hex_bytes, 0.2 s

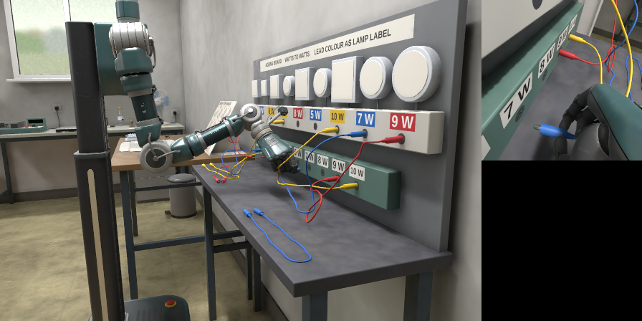R 152 236 1056, 39 91 12, 29 0 -96, 1, tips 17 34 107, 18 56 108, 7 45 62, -10 43 55, -22 42 51. Base. Camera 1085, 0 18 98, 100 3 0

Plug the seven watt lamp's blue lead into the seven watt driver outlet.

8348088107CD858878FFB800800800800800800800800800800800800800800800800800800
